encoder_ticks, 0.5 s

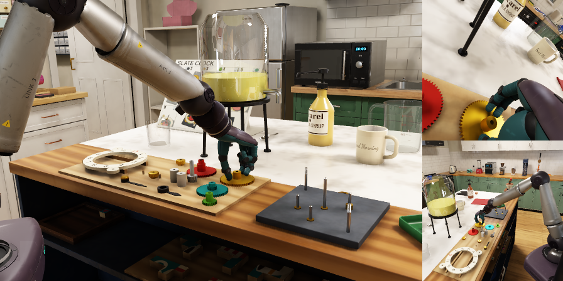R joints -7 30 20 96 -27 18 20, 594 234 30, 5 2 -100, 92 40 5, 33, tips 15 23 124, 23 71 125, 6 70 125, -10 40 66, -22 39 60. Torso joints 614. Base. Camera 298 -679 359, 24 94 -25, 97 -26 -3
1970,2385,2273,3135,1746,2248,2273,33,15,23,124,23,71,125,6,70,125,-10,40,66,-22,39,60,614,0,0,2048

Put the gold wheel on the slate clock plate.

1970,2385,2273,3135,1747,2248,2272,18,15,29,124,23,63,125,6,62,125,-10,40,66,-21,39,60,614,0,0,2048
